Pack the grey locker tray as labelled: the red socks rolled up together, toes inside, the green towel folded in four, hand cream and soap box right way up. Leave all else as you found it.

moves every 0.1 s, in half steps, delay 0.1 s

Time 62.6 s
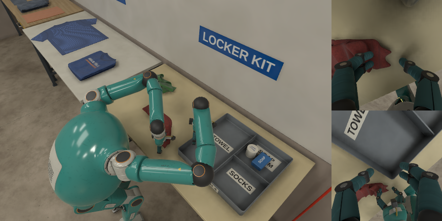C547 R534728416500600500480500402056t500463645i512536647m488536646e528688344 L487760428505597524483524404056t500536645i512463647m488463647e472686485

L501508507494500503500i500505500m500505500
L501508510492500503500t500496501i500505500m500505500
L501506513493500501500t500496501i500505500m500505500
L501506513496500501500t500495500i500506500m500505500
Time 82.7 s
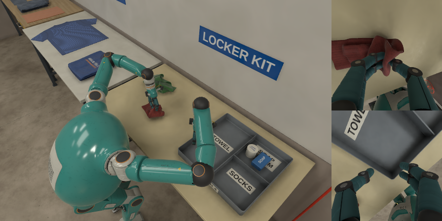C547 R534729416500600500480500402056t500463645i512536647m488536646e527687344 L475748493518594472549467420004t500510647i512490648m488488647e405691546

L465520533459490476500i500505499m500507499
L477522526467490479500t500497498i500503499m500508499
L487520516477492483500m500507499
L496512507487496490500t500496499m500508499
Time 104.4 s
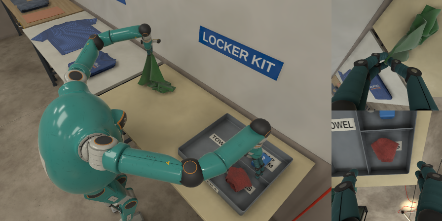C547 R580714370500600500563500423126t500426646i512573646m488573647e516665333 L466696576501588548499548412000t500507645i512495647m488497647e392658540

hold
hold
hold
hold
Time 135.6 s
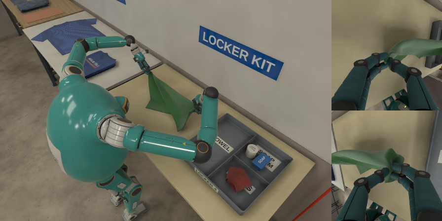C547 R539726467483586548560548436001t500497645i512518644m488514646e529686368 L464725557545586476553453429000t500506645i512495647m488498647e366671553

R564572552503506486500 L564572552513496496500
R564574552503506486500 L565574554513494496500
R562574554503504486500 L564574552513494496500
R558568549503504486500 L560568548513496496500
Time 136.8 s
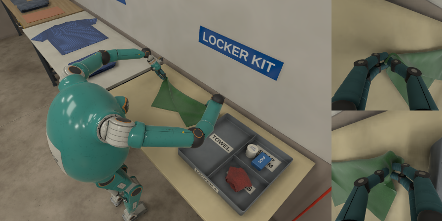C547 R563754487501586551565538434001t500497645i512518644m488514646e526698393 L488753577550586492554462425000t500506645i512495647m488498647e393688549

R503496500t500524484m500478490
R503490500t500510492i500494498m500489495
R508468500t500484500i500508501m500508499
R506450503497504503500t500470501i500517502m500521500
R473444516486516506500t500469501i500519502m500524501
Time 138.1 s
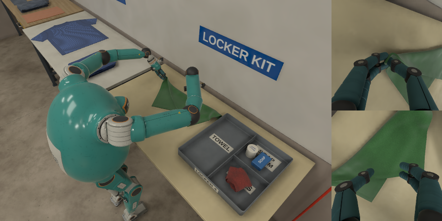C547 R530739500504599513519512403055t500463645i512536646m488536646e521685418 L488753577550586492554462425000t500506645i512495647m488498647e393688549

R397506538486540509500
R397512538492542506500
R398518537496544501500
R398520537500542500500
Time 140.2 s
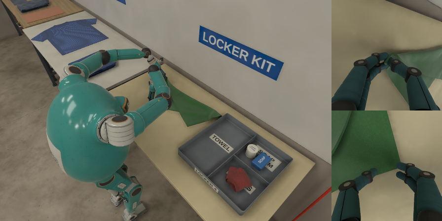C547 R475756521500600500443500418039t500471645i512528646m488528646e490694448 L488753577550586492554462425000t500506645i512495647m488498647e393688549

R500526500i500495500m500496500
R500518500t500504500i500495500m500496500
R500512500t500504500i500495500m500496500
Rt500504500m500496500
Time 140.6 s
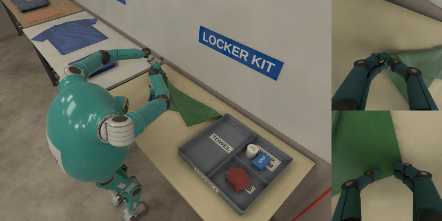C547 R475762521500600500443500418030t500476645i512523646m488524646e489696448 L488752577550586493554462425000t500506645i512495647m488498647e393688549

Rt500504500i500496500m500496500
Rt500504501i500496501m500496501
Rt500504501m500496501 L501500501
Rt500504501i500496501m500496501
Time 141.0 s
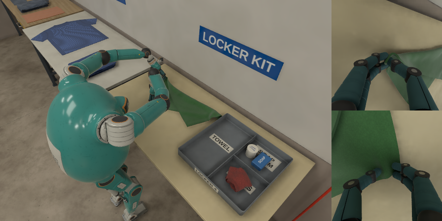C547 R475762521500600500443500418022t500480645i512519646m488520646e489696448 L488753577550586492554462425000t500506645i512495647m488498647e393688549

R501512499t500506500i500496500m500495500
Rt500506500i500495500m500495500
Rt500506499i500495500m500495500
Rt500506499m500495500
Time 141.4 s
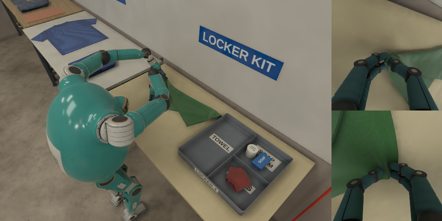C547 R475762521500600501443500418012t500485646i512514646m488515646e489696448 L488753577550586492554462425000t500506645i512495647m488498647e393688549

Rt500499500i500496501m500496500
Rm500496500
Ri500497501m500496501
Ri500496500m500496500
R503508500i500496500m500496500
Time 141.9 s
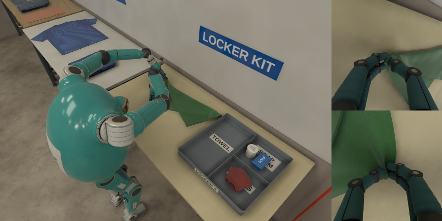C547 R475762521500600500443500418004t500487645i512508646m488508646e489696448 L488753577550586492554462425000t500506645i512495647m488498647e393688549

R508486500i500496500m500495500
R513460501
R514446503i500496500m500495500
R510448501i500496500m500495500
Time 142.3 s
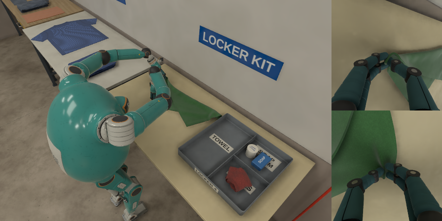C547 R477756521500600500443500418002t500485646i512504646m488504647e490695448 L488753578550586492554462425000t500506645i512495647m488498647e393688549

R504470499t500507498i500497499m500496498
R500490500t500518492i500489494m500488493
Rt500528485i500482489m500481488
Rt500529484i500479488m500478487
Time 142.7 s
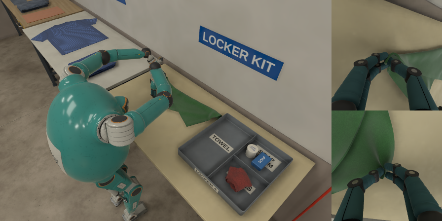C547 R478751521500600500443500418000t500486645i512503646m488503647e492691448 L488753577550586493554462425000t500506645i512495647m488498647e393688549

hold
hold
R501486496500494497500 L499484496494490503500
R504468490500486497500 L497464489486478506500
R506450486501480496500 L496442484479466507500e490458510
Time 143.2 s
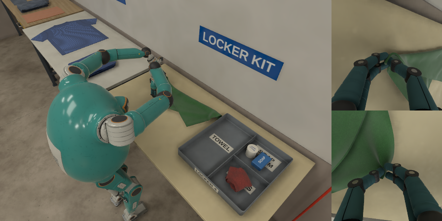C547 R478749521501600500446501416000t500487645i512502646m488503646e493690448 L488750577549587492558460429000t500506645i512495647m488498647e393688549

R506442483501478496500 L494434480473460510500
R507434482500476494500e524476490 L493428479472456511500
R507434479499474496500 L489430475472456511500
R508428475500472494500 L482424468472456511500
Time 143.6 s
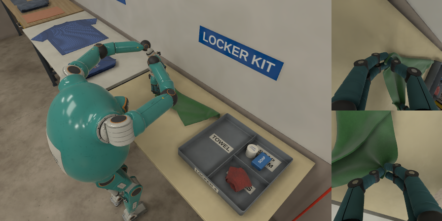C547 R479736517504600501461503408000t500487645i512502646m488503646e498685445 L486736572546588491579454459000t500506645i512496646m488498647e391678551

R510420470501470493500e534448480 L474416460472456509500
R508420463500470494500e540428474 L463416452475458509500
R510420459500470494500e540418469 L452418446476462510500
R511420458500470494500e537416466 L448422442476466510500
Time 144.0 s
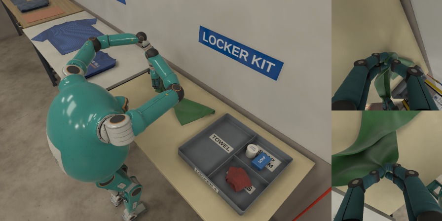C547 R481719510508600504482505402000t500487645i512502646m488503646e505674441 L480718563544589489589455495000t500506645i512496646m488498646e383668553

R511418458500470494500e530424465 L448420442476466507500
R510420456500470494500i500481489e524424462 L446420441476466507500
R510418456500470494500m500479488e521426459 L446416441477466509500
R511420458500472494500e515424456 L446420441477466509500
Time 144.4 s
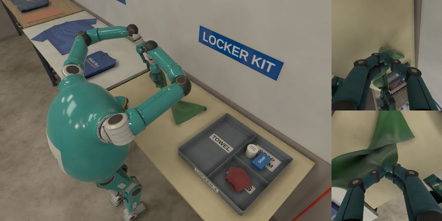C547 R484701501512599507505507400000t500487645i512502646m488502646e512657433 L469700550543589485589461525000t500506645i512496646m488498646e371658553

R511422458500472494500e513436456 L448422442477466509500
R511416458500470494500e508432452 L448416442477466509500
R508418458500470494500e506434452 L448420442477468509500
R501416459501476493500e500438455 L450416445482472507500
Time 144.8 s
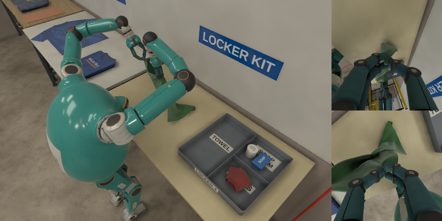C547 R486684492514598510527506404000t500488645i512501646m488502646e515642424 L457683538543589482580472553000t500505645i512496646m488498646e361649550

R491412460503482494500e490432456 L453410451486478503500
R479406462504488493500e480426460 L455404458494486497500
R472404463504494493500e467420465 L456406462500492494500
R463400466506496492500e462422465 L459402465503494494500
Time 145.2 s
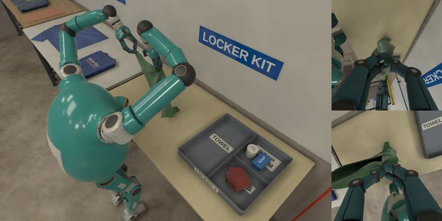C547 R484664483518597515539507408000t500488645i512501646m488502646e513627414 L447663527546587482572476566000t500505645i512496646m488498646e353642546

R460400466506498492500e453420462 L460400466506496494500
R462406468506500492500e452430469 L462404468506498494500
R463406469506500492500e449432466 L463408469506500492500
R470428476506500494500e459452473 L470428476504500493500e494484492
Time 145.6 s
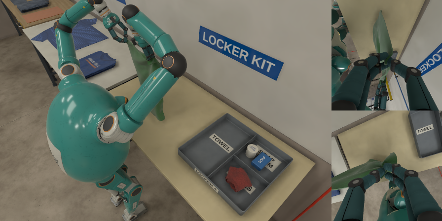C547 R476643476524595520540509409000t500488645i512501646m488502646e504610406 L439642520550585487568470567000t500505645i512496646m488498646e351636543

R480450483e472470486 L482452484
R494482494 L494482494
R497488500501500499500 L499488499501500499500
hold
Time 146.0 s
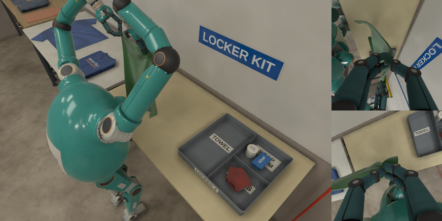C547 R472633473526594522540510409000t500488645i512501646m488502646e498603402 L436633517553584488567467566000t500505645i512496646m488498646e351632541

hold
L500500500
hold
L504502501
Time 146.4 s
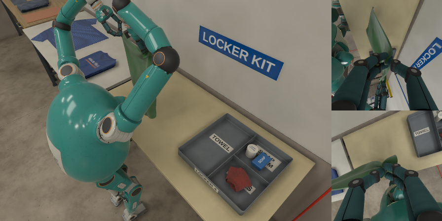C547 R472633473526594522540510409000t500488645i512501646m488502646e497603403 L435633517553584489567467566000t500505645i512496646m488498646e351632541

hold
hold
hold
hold
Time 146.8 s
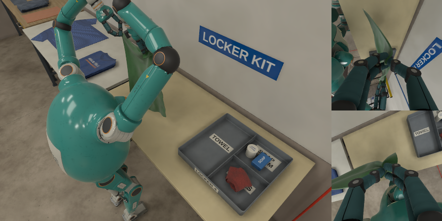C547 R472634473526594522540510409000t500488645i512501646m488502646e497603403 L436633517553584489567467566000t500505645i512496646m488498646e351632541

hold
hold
hold
hold
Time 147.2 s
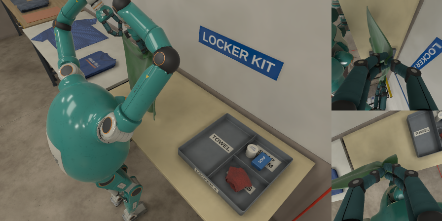C547 R472634473526594522540510409000t500488645i512501646m488502646e497603403 L436633517553584488567467566000t500505645i512496646m488498646e351632541

hold
hold
hold
hold
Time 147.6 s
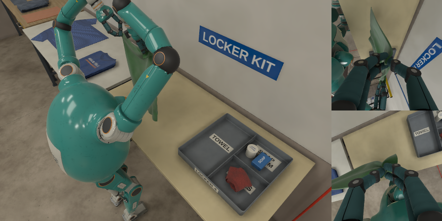C547 R472634473526594522540510409000t500488645i512501646m488502646e497603403 L436633517553584488567467566000t500505645i512496646m488498646e351632541

hold
hold
hold
hold
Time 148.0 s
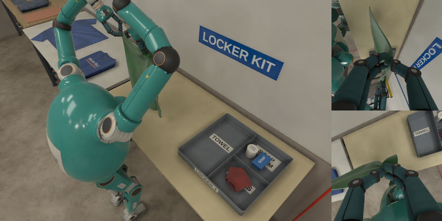C547 R472634473526594522540510409000t500488645i512501646m488502646e497603403 L436633517553584488567467566000t500505645i512496646m488498646e351632541

hold
hold
hold
hold
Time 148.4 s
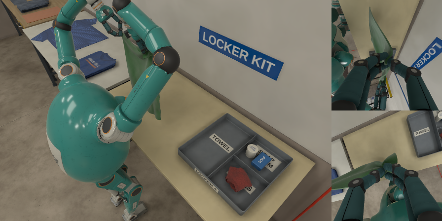C547 R472634473526594522540510409000t500488645i512501646m488502646e497603403 L436633517553584488567467566000t500505645i512496646m488498646e351632541

hold
hold
hold
hold
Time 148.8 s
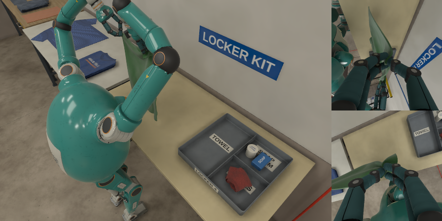C547 R472634473526594522540510409000t500488645i512501646m488502646e497603403 L436633517553584488567467566000t500505645i512496646m488498646e351632541

hold
hold
hold
hold
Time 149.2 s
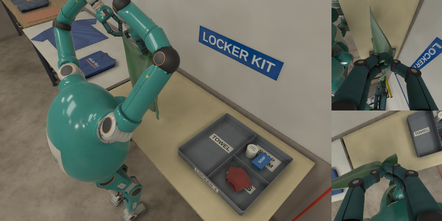C547 R472634473526594522540510409000t500488645i512501646m488502646e497603403 L436633517553584488567467566000t500505645i512496646m488498646e351632541

hold
hold
hold
hold
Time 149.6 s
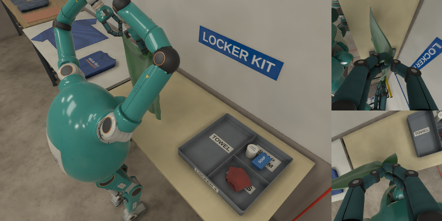C547 R472634473526594522540510409000t500488645i512501646m488502646e497603403 L436633517553584488567467566000t500505645i512496646m488498646e351632541

hold
hold
hold
hold
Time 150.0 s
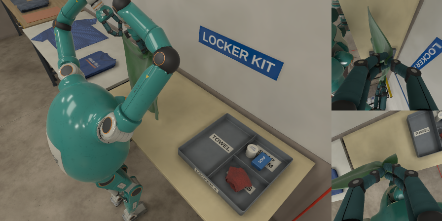C547 R472634473526594522540510409000t500488645i512501646m488502646e497603403 L436633517553584488567467566000t500505645i512496646m488498646e351632541

hold
hold
hold
hold
